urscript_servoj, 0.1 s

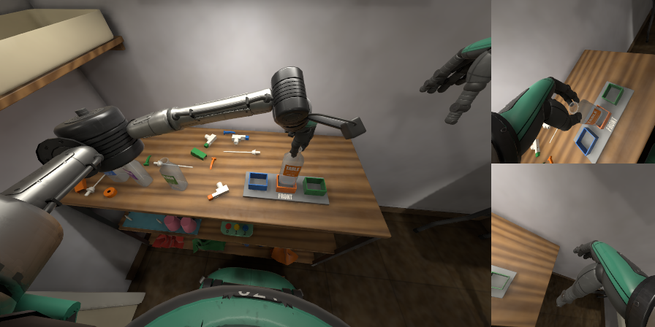R joints 72 79 -40 117 71 -89 42, 477 -352 355, 0 0 -100, 98 -18 0, 96, tips 15 -12 123, 21 106 124, 4 106 125, -13 107 122, -28 104 102. L joints 80 19 -76 108 48 -82 55, 451 -96 213, -1 0 -100, -86 50 1, 19, tips 15 -29 124, 24 -62 125, 6 -63 125, -10 -42 56, -22 -42 51. Torso joints 256. Base. Camera 128 8 543, 62 8 -78, 11 -99 -1
servoj([1.2616, 1.3720, -0.6972, 2.0341, 1.2450, -1.5521, 0.7293]) # right
rq_move(0) # right
set_thumb([0.015, -0.012, 0.123]) # right
set_index([0.021, 0.106, 0.124]) # right
set_middle([0.004, 0.106, 0.125]) # right
set_ring([-0.013, 0.107, 0.122]) # right
set_little([-0.028, 0.104, 0.102]) # right
servoj([1.3958, 0.3261, -1.3212, 1.8857, 0.8352, -1.4251, 0.9529]) # left
rq_move(205) # left
set_thumb([0.015, -0.029, 0.124]) # left
set_index([0.024, -0.062, 0.125]) # left
set_middle([0.006, -0.063, 0.125]) # left
set_ring([-0.010, -0.042, 0.056]) # left
set_little([-0.022, -0.042, 0.051]) # left
set_torso([0.256])
set_base([0.000, 0.000, 0.0000])

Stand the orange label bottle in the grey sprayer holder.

servoj([1.3931, 0.3289, -1.3252, 1.8909, 0.8245, -1.4187, 0.9510]) # left
rq_move(244) # left
set_thumb([0.017, -0.045, 0.119]) # left
set_index([0.023, -0.055, 0.123]) # left
set_middle([0.006, -0.056, 0.122]) # left
set_ring([-0.011, -0.042, 0.056]) # left
set_little([-0.021, -0.041, 0.051]) # left
set_base([0.000, 0.000, -0.0003])
